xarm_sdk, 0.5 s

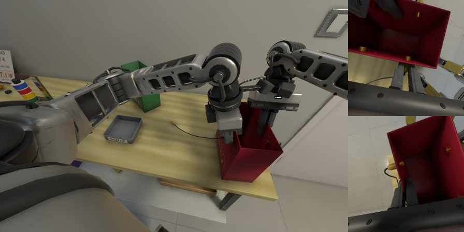R 479 -33 158, -36 -18 -91, -39 92 -3, 4. L 388 49 170, 13 -27 -95, -89 -45 0, 11. Base. Head 33 44. Camera 109 45 472, 61 40 -69, 55 -84 0
right.set_servo_cartesian([478.7, -33.0, 158.3, -178.3, -23.9, -158.0])
right.set_gripper_position(32)
left.set_servo_cartesian([388.3, 48.8, 170.1, 179.9, -17.4, -63.5])
left.set_gripper_position(88)
base.move(0.0, 0.0, 0.0)
head.move(33.2, 43.5)

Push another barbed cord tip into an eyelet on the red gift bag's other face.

right.set_servo_cartesian([476.3, -31.1, 158.9, -180.5, -24.4, -154.1])
right.set_gripper_position(0)
left.set_servo_cartesian([388.4, 49.8, 170.6, 180.1, -18.6, -63.7])
left.set_gripper_position(3)
head.move(33.1, 43.4)
